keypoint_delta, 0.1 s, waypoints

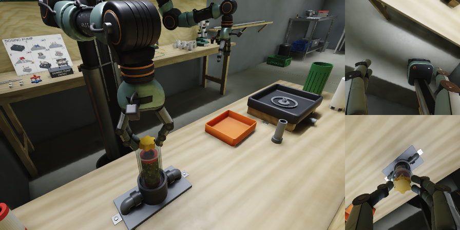R -66 260 318, 0 100 0, -100 0 -2, 36, tips 0 -27 146, 12 26 147, -12 26 147. L 276 250 1031, 0 100 0, -50 0 -87, 126, tips 0 75 145, 12 -74 147, -12 -74 147. Base. Camera 455, -2 52 85, 100 3 0

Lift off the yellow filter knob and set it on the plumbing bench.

R500499500492501500508501501t500505500i500496500m500495500 L500500500500500500500500500 B500500500
